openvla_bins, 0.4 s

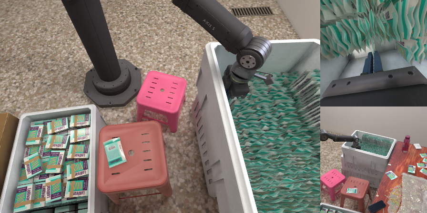R 256 -39 678, 0 48 88, 4 88 -47, 5. Camera 1193, 0 -47 -88

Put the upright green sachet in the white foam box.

128 129 131 128 128 128 13
